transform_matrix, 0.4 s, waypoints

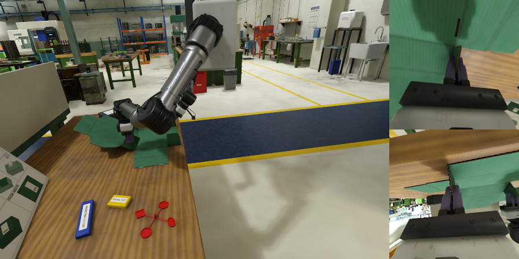R 258 -85 852, 66 13 -74, -19 98 0, 2. L 431 198 867, 1 0 -100, -19 98 0, 2. Base. Camera 77 1099 1332, 3 -90 -43, -100 -1 -6
right matrix: -0.722 -0.193 0.664 0.258 -0.144 0.981 0.128 -0.085 -0.677 -0.004 -0.736 0.852; gripper: 0.002
left matrix: -0.981 -0.193 0.009 0.431 -0.193 0.981 0.004 0.198 -0.010 0.003 -1.000 0.867; gripper: 0.002
base: 0.000 0.000 0.000

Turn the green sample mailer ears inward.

right matrix: -0.722 -0.193 0.664 0.259 -0.142 0.981 0.130 -0.084 -0.677 -0.001 -0.736 0.851; gripper: 0.000
left matrix: -0.887 -0.185 0.424 0.401 -0.166 0.983 0.081 0.192 -0.432 0.002 -0.902 0.865; gripper: 0.000
